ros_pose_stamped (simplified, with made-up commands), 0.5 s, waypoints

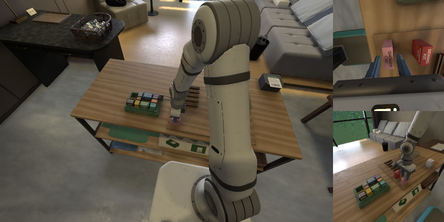R 430 192 85, 0 0 -100, 100 -1 0, 36. Base. Camera -5 164 770, 56 11 -82, 19 -98 0
pose: {position: {x: 0.4304, y: 0.1924, z: 0.0846}, orientation: {x: -0.711, y: -0.703, z: 0.000, w: 0.002}}
gripper: {position: 0.0355}
base: {forward: 0.0000, left: 0.0000, turn_left: 0.000}

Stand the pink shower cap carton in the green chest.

pose: {position: {x: 0.4304, y: 0.1924, z: 0.0843}, orientation: {x: -0.711, y: -0.703, z: 0.000, w: 0.002}}
gripper: {position: 0.0185}
base: {forward: -0.0002, left: 0.0000, turn_left: 0.000}
